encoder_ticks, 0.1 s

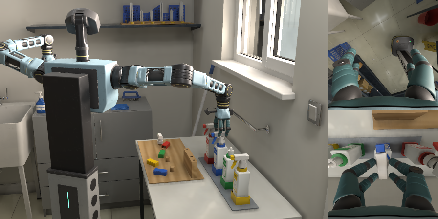R joints 64 112 -87 90 -79 69 128, 250 -643 229, 0 0 -100, 89 46 0, 25, tips 19 -22 130, 19 19 131, -19 21 130, -19 -20 130. L joints 29 111 -13 118 114 -96 111, 341 409 436, 0 0 -100, 0 -100 0, 112, tips 19 66 131, 19 -66 131, -19 -66 131, -19 66 131. Torso joints 831. Base. Camera -1424 -888 840, 91 30 -28, 31 -95 0
2773,3326,1057,3070,1144,2831,3506,25,19,-22,130,19,19,131,-19,21,130,-19,-20,130,2373,3315,1896,3385,3350,960,3310,112,19,66,131,19,-66,131,-19,-66,131,-19,66,131,831,0,0,2048

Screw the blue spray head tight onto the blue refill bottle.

2778,3340,1084,3079,1143,2864,3417,28,19,-22,130,19,23,131,-19,23,131,-19,-22,131,2374,3315,1895,3385,3350,960,3310,112,19,66,131,19,-66,131,-19,-66,131,-19,66,131,831,0,0,2048
